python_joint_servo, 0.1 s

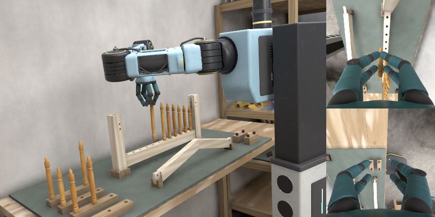R joints 88 88 -74 121 -83 102 19, 372 -370 312, 0 0 -100, -97 -26 0, 43, tips 19 -30 131, 19 30 131, -19 30 131, -19 -30 131. L joints 87 63 -78 112 -87 100 64, 436 258 285, -1 0 -100, 97 25 -1, 0, tips 19 5 131, 19 -8 130, -19 -14 131, -19 14 131. Torso joints 750. Base. Camera -686 858 485, 84 -50 -18, -52 -85 -8
right.servo_j([1.543, 1.537, -1.291, 2.106, -1.445, 1.788, 0.324])
right.gripper.move(0.043)
right.move_thumb(0.019, -0.030, 0.131)
right.move_index(0.019, 0.030, 0.131)
right.move_middle(-0.019, 0.030, 0.131)
right.move_ring(-0.019, -0.030, 0.131)
left.servo_j([1.515, 1.097, -1.354, 1.961, -1.526, 1.742, 1.122])
left.gripper.move(0.000)
left.move_thumb(0.019, 0.005, 0.131)
left.move_index(0.019, -0.008, 0.130)
left.move_middle(-0.019, -0.014, 0.131)
left.move_ring(-0.019, 0.014, 0.131)
torso.move(0.750)
base.move(0.000, 0.000, 0.000)

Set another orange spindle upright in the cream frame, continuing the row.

right.servo_j([1.544, 1.538, -1.290, 2.107, -1.442, 1.789, 0.324])
right.gripper.move(0.044)
left.servo_j([1.512, 0.930, -1.377, 1.825, -1.573, 1.719, 1.150])
left.move_thumb(0.019, 0.003, 0.129)
left.move_index(0.019, -0.005, 0.129)
left.move_middle(-0.019, -0.010, 0.130)
left.move_ring(-0.019, 0.009, 0.129)
